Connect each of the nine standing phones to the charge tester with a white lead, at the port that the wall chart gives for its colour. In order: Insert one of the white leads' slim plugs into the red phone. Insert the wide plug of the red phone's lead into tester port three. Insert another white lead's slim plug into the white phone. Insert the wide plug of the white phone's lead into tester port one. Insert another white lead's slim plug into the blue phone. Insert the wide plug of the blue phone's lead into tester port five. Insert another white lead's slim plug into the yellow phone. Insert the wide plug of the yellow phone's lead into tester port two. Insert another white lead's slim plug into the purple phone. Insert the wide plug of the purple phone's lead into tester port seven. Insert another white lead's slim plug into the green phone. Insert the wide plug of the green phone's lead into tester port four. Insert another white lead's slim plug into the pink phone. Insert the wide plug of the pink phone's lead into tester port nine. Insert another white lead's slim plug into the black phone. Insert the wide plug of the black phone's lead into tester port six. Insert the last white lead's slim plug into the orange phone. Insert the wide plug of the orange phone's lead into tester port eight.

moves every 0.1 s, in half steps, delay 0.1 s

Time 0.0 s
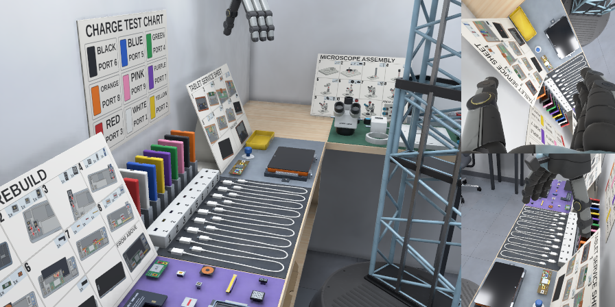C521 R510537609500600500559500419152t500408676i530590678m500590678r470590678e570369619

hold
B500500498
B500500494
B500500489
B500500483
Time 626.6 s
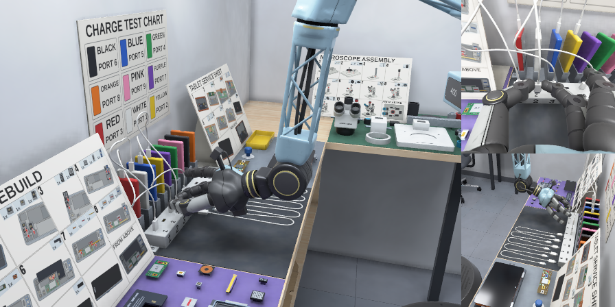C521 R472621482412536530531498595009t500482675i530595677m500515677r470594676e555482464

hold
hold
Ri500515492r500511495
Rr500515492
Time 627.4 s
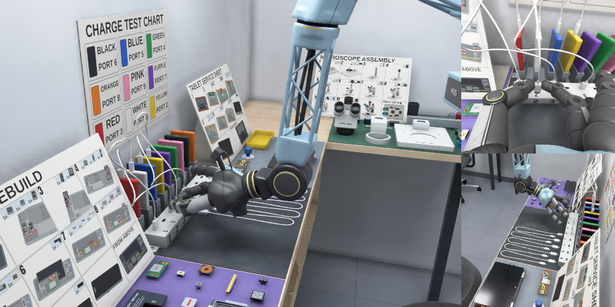C521 R472621482412536530531498595009t500482675i530615665m500515677r470612666e555483464

Ri500509492r500509493
Rr500506496
hold
hold
R487502501504506500500
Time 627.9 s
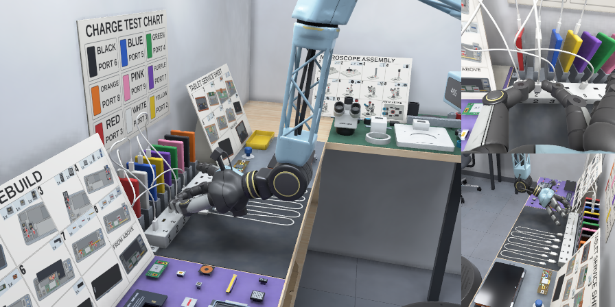C521 R472621482412536530531498595009t500482675i530626656m500515677r470625657e555483464

R471506502506510499500
R465514504
R470516508502502499500
R478516510
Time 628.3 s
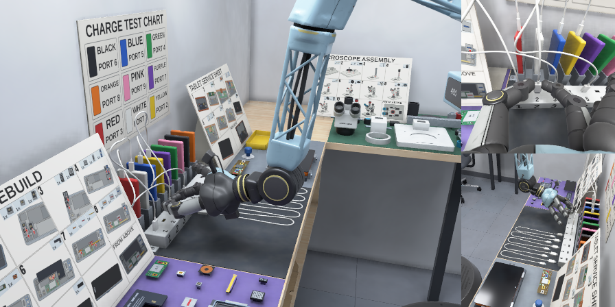C521 R467623482413536534535496593009t500482675i530626655m500515677r470625657e554486462

R484510504
R494506501
hold
R500500500
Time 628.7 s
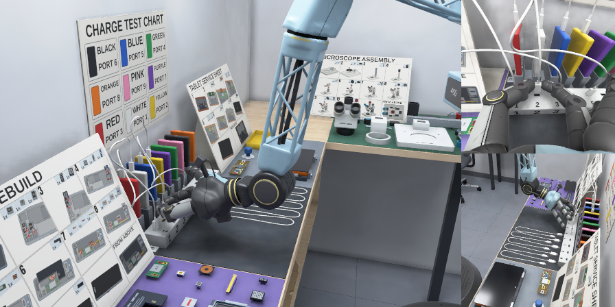C521 R463625483413536535535495593009t500482675i530626655m500515677r470625657e553489463

hold
hold
hold
hold
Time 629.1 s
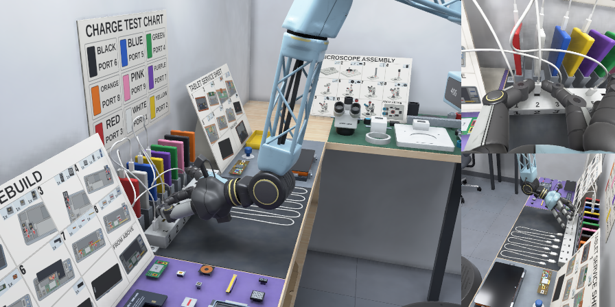C521 R463625483413536535535495593009t500482675i530626655m500515677r470625657e552489463

hold
hold
R500504500
R500508500
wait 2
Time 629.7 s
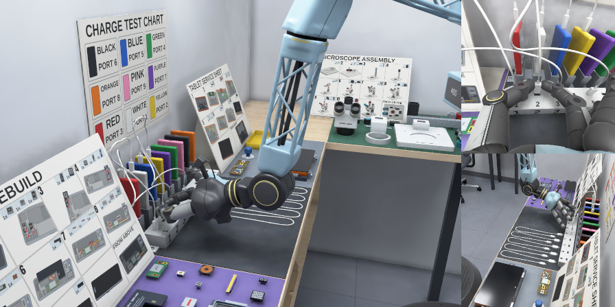C521 R463626483413536535535495593009t500482675i530626655m500515677r470625657e552490463

hold
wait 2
R503502498
R504504500
R503504501
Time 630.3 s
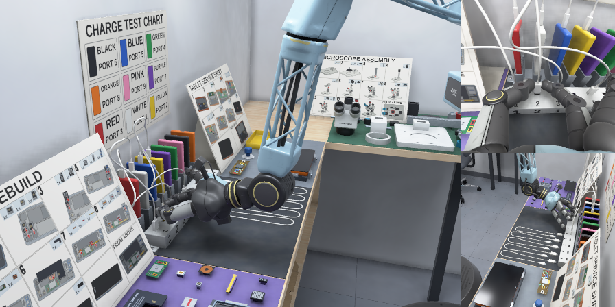C521 R463627483413536535535495593009t500482675i530626655m500515677r470625657e552490463

R498504501
R497504502
R497504502
hold
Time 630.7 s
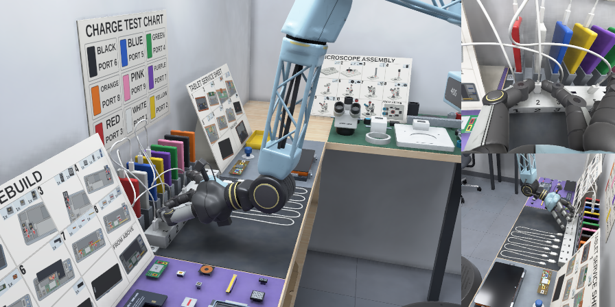C521 R463628483413536535535495593009t500482675i530626655m500515677r470625657e552491463

R500502500
hold
hold
hold
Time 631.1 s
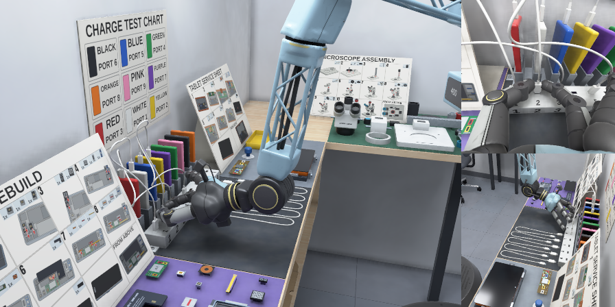C521 R463628483413536535535495593009t500482675i530626655m500515677r470625657e552492463

R500502500
R500504500
R502506499
hold
hold
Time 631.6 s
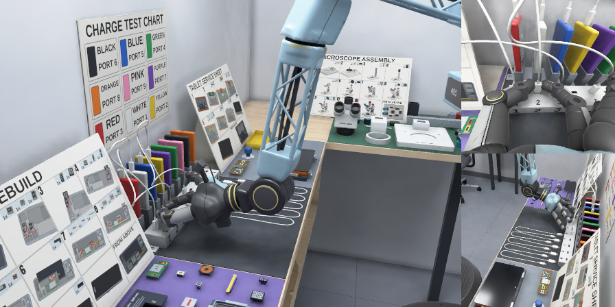C521 R463628483413536535535495593009t500483675i530626655m500515677r470625657e552492463

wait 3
R500506500500500496500
R500510500498500492500
R500512500497500490500
R500512500496500489500
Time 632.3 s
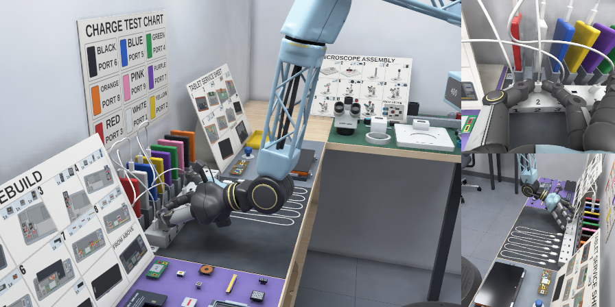C521 R463629483414538535535495593009t500483675i530626655m500515677r470625657e552491464

R500512500496500489500
R502512499497500490500
R502512499498500492500
hold
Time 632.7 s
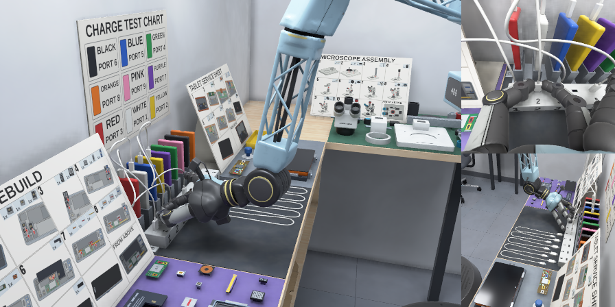C521 R463629483417543534535495593009t500483675i530626655m500515677r470625657e552488466

hold
R503506501
R503500501
R502498499
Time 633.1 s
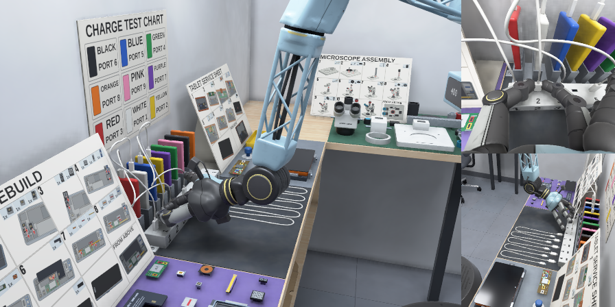C521 R463629483417545534535494593009t500483675i530626655m500515677r470625657e552488466

hold
hold
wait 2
Rt500493502m500507499r500502498
Rt500490504m500506499
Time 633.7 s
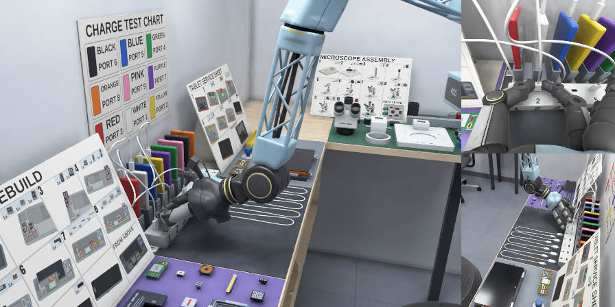C521 R463629483418545534535494593009t500483675i530626655m500515677r470625657e552487466

Rt500488504m500506499
R500500500t500487504m500508500
Rm500503501
Rt500493501m500500501
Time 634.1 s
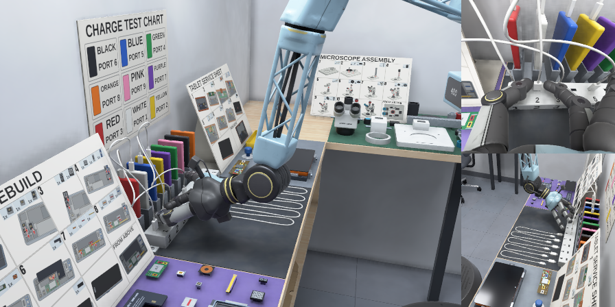C521 R464629484418546534535494593022t500476677i530626655m500522676r470626655e552487466

Rt500499499m500496501
Rt500504497m500495501
Rt500508496m500498500
Rt500510496
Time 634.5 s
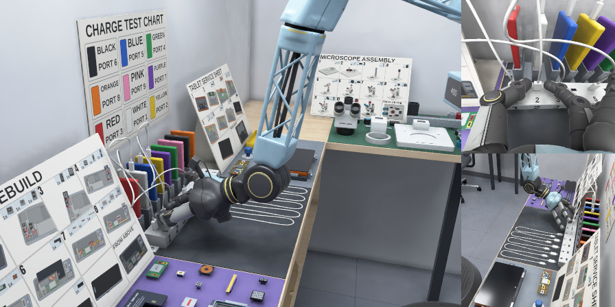C521 R464629483418546534535494594021t500476677i530626655m500521678r470626655e552487466

Rt500507498
Rt500501501m500501500
Rt500496503
R500496500t500492504
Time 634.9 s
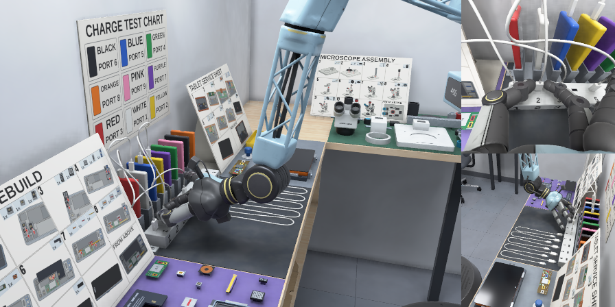C521 R463629483418546534535494594014t500483674i530626655m500521678r470626655e552487466

R500490500t500495503
R500486500t500498500
R501484502t500501499
R503484501e507488492
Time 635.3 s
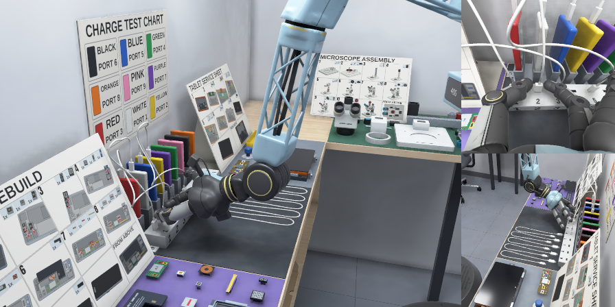C521 R463627483418545534535494594020t500477677i530626655m500521678r470626655e553485466

R502484499e507488492
R499488498
hold
R501498502
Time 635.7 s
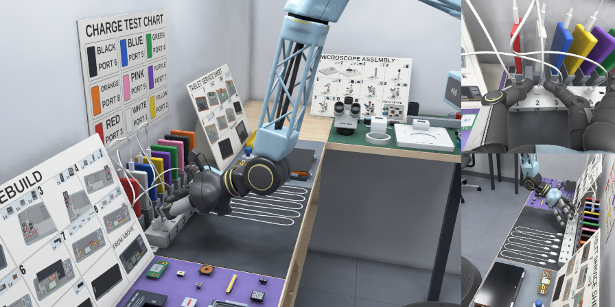C521 R464624483418545534535494594019t500479676i530626655m500521678r470626655e554482466

hold
hold
Rt500509500m500493501
hold
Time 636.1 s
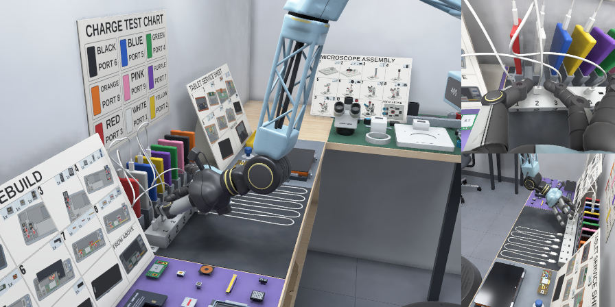C521 R464624483418546534535494594019t500479676i530626655m500521678r470626655e554482466

Rm500493501
Rm500494500
Rm500496499
hold
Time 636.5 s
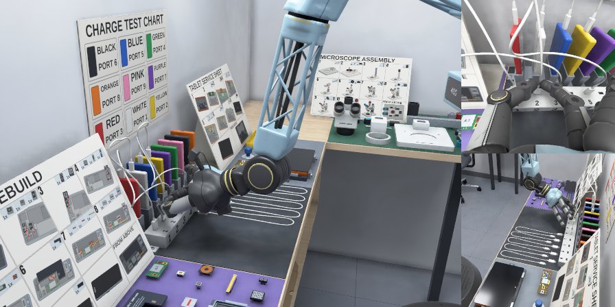C521 R464624483418546534535494594002t500487676i530626655m500513679r470626655e554482466

hold
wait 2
R500504500
R500508500
R500512500
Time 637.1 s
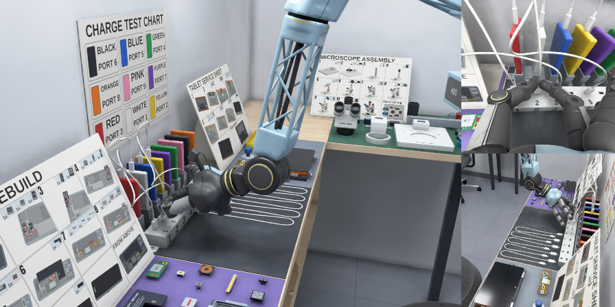C521 R464625483418546534535494593001t500487676i530626655m500512678r470626655e554482466

R500510500
R501512502m500499500
R499514503t500500499m500498500
R499516503t500499499m500497500
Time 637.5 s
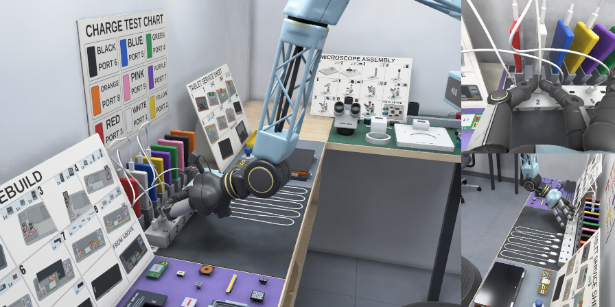C521 R464626483417545534535494594001t500487676i530626655m500512678r470626655e553484465

R501516502m500496500
Rm500496500
Rt500501500
hold
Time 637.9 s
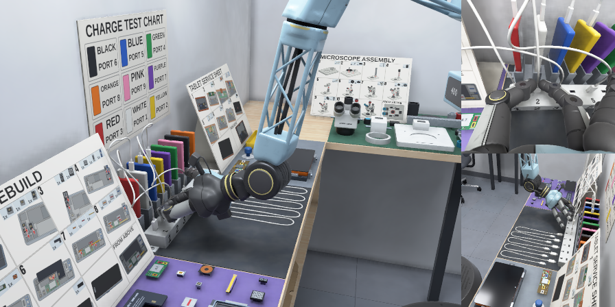C521 R464627483417545534535494593001t500486675i530626655m500510678r470626655e553485465

hold
R500504500
R498498501
hold
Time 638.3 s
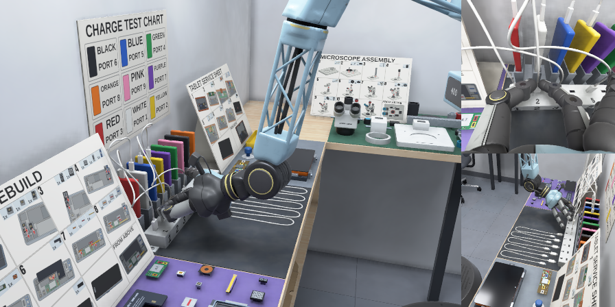C521 R464626483417545534535494593001t500486676i530626655m500510679r470626655e553485465

Rt500503500m500502499
R500500500t500504500m500503498
Rt500505500m500505499
Rm500503499
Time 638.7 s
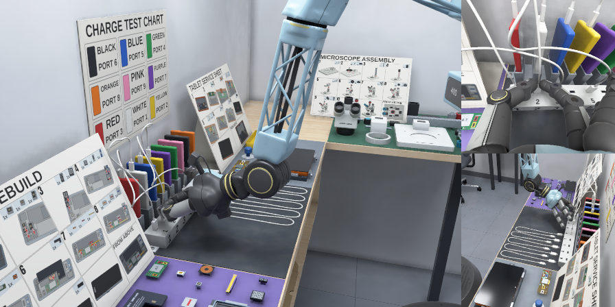C521 R464626483418546534535494594001t500488676i530626655m500512678r470626655e553484466

Rm500499500
Rt500501500m500497500
Rt500488500m500508500
Rt500490498
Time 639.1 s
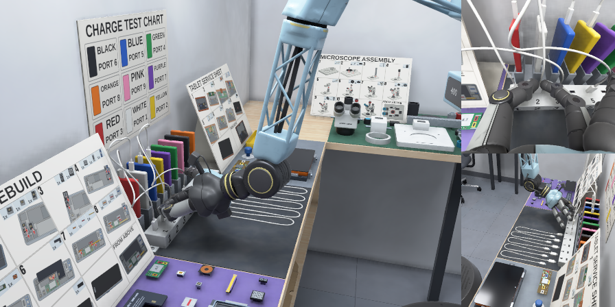C521 R464626483418546534535494594001t500489676i530626655m500514678r470626655e553484466

Rt500492497
Rt500492499
Rt500497501
Rt500499502
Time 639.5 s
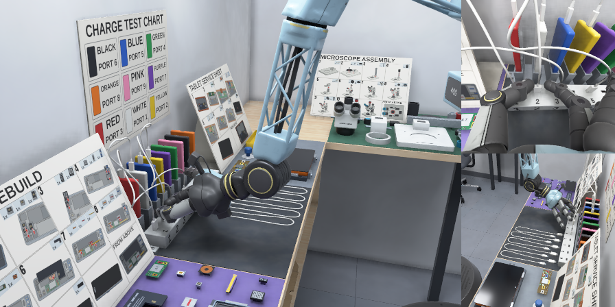C521 R464626483418546534535494593020t500479674i530626655m500522678r470626655e553484466

hold
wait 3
R510498497
R520498495
R534494490
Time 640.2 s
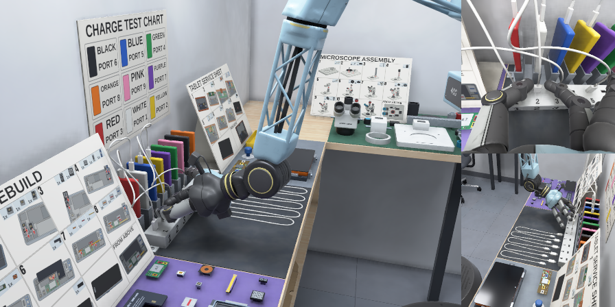C521 R464626483418546534535494594020t500479676i530626655m500522678r470626655e553484465

R546494488
R556490485
R557490484
R538494490
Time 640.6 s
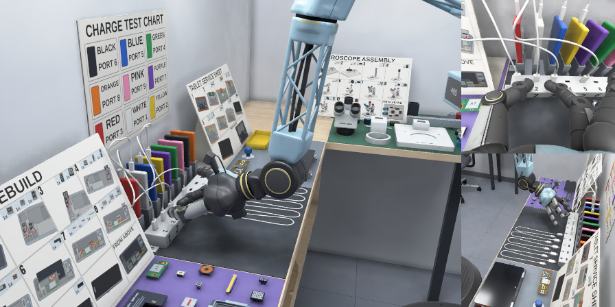C521 R474625480418546533535494594020t500479676i530626655m500522678r470626655e555481463

R514498497
hold
hold
R500500500
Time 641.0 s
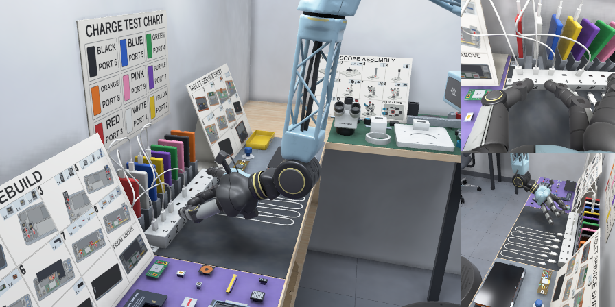C521 R478624479418546534535494594020t500479676i530626655m500522678r470626655e557479462

hold
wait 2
R485500490
R469502478
R462502473
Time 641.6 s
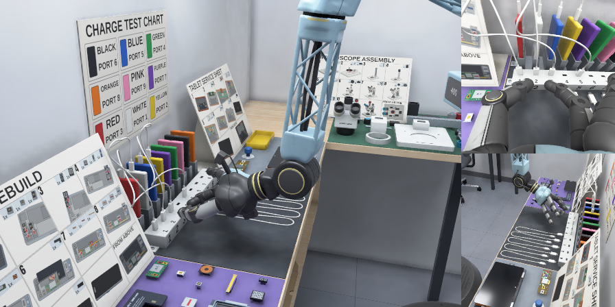C521 R477624478418545534535494593020t500479676i530626655m500522678r470626655e556480462

R463502475e502514483
R464502477e500514484
R464502477
R466502489
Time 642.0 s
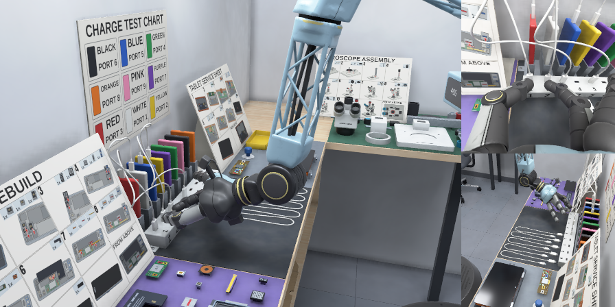C521 R469625473418545534535494593020t500479676i530626655m500522678r470626655e556482459

R471502502500500500500
R474502508
R474502508
R484502504
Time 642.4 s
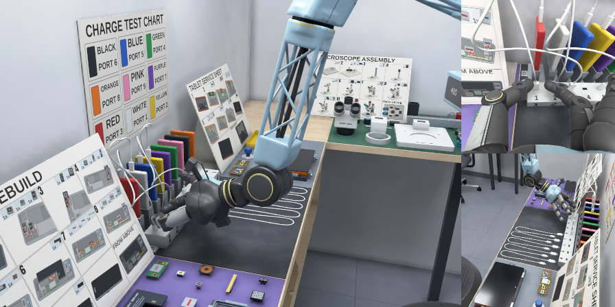C521 R462625472418545534535494593020t500479676i530626655m500522678r470626655e555485460

hold
hold
hold
Rt500508500m500493501
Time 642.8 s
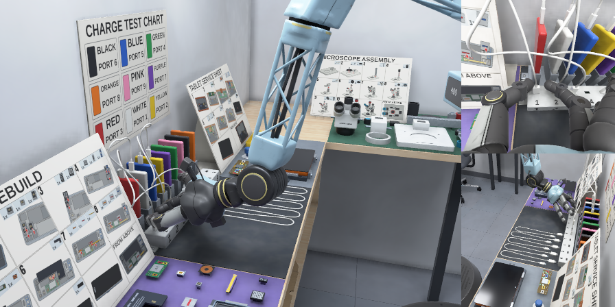C521 R460625472418545534535494593020t500479676i530626655m500522678r470626655e555485460

hold
Rm500493501
Rm500492500
hold
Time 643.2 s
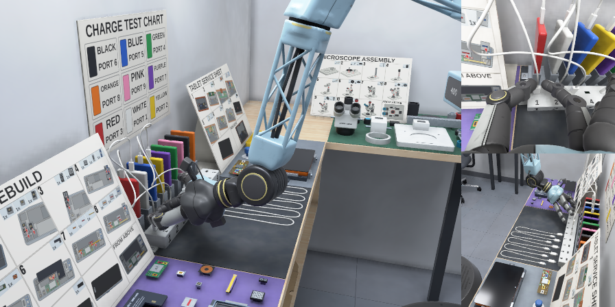C521 R460625473418545534535494593007t500486676i530626655m500516679r470626655e555485460

Rm500496499
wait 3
R500502500
R500506500
R501508502
